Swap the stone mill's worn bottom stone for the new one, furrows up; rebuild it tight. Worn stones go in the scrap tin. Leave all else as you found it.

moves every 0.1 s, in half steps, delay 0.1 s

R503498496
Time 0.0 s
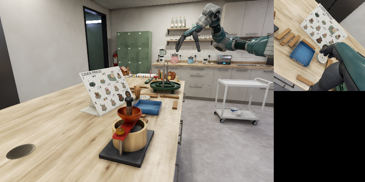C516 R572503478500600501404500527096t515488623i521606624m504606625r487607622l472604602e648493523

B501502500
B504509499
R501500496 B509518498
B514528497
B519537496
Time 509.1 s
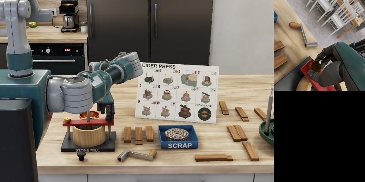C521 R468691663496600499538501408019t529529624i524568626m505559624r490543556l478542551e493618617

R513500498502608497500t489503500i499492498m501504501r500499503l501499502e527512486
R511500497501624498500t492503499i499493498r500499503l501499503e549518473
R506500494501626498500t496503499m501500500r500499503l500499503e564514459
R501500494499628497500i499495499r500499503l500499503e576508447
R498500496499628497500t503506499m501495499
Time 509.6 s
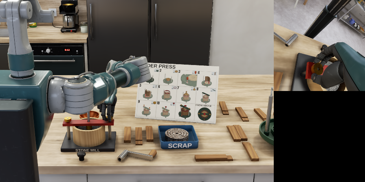C521 R470691663498600503456502410025t515526625i524566626m505566626r490541560l479541554e502621612

R495502497499628497500t505511498i499494499m500491497l501500500e584496422
R496496500500628500500t506514497i499495499m499490496r500501498l500501498
R497498498500628500500t504512497m499491497l501501498e574482414
R497498498500620500500t501509498i499496499m500494498r500500497l500501498
R498498496500604500500t499507498m500495498r500501497l500501498
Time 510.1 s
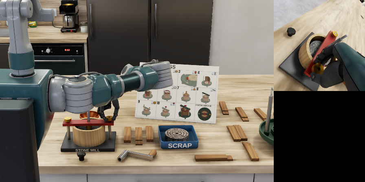C521 R470691663502600502400502497022t520528625i524564626m506566625r490541560l478541554e522619594

R498500496500590500500t498505499m500496499r500501498l500500499e528470454
R497500498501580498500t498504499i499497499m500496499r500500501l500499501
R499500497501572498500
R499500497500566500500r500499503l501499502e504476489
R499502497500562500500t501506498m500494498e506498490
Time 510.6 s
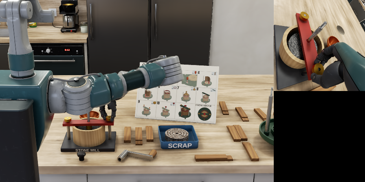C521 R470691663503600501429502571023t517527625i524564626m506566626r490541559l478540554e528610583

R501502498501562498500t502508498r499500500
R502500497501566498500i499496499m500493497l500501499
R501500498499568497500t503512497m499491497r500501498l500501498
R501500498501570498500t505517495i499492498m499489496r500501498
R502500497499584497500r500501497l500501498
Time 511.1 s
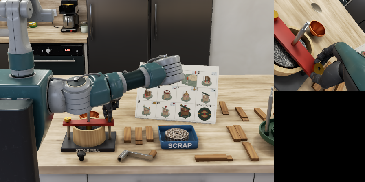C521 R470691663502600499471501596023t519528624i524565626m506566626r490541560l478541554e528611583

R502500497499602497500
R501500498499616497500t500514496m500491496r500501498l500501498e450506573
R501500498500622496500t499513497i498491498m500493497
R501498498500626496500t498512497i498492498e427508584
R502498497499626497500t497511497i499493498m500495498
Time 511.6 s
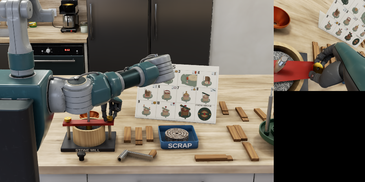C521 R470691663501600498556502583021t524528624i524565626m505564625r490543556l478542551e519614597

R502498497499626497500t496510498i499495499m501496499e429518565
R502496497499624497500t496509498m501497499
R499496497499598497500t496509498i499496499
R500498496499552497500t497508498i500497499m500497499l501499501
Rt497506499m500497499r500499502l501499502
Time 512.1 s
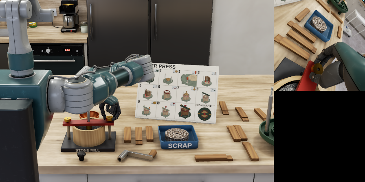C521 R470692663498600498600502494022t520526625i524564626m506564625r490543556l478542551e503619611

Rt498505499m500498499r500499503
R498498496m500497499r500499503l500499503
Rt499504500i500499500m500499500r500500501l500500501
Rt500501500i500501500m500501500r500500498l500500499
R498498496500496500500t500499500r500500498
